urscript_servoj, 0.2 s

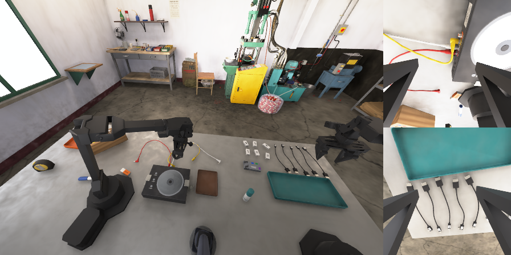R joints 1 -4 99 -3 85 1, 396 -471 198, -2 -4 -100, -1 100 -4, 66. L joints 51 13 92 -6 91 153, 299 205 133, -10 29 -95, -98 -20 4, 66. Camera -79 22 676, 72 19 -66, 26 -97 0
servoj([0.0225, -0.0616, 1.7322, -0.0440, 1.4914, 0.0131]) # right
rq_move(0) # right
servoj([0.8958, 0.2272, 1.6143, -0.1029, 1.5926, 2.6749]) # left
rq_move(1) # left

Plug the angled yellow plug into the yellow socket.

servoj([0.8940, 0.2302, 1.5918, -0.1017, 1.6154, 2.6724]) # left
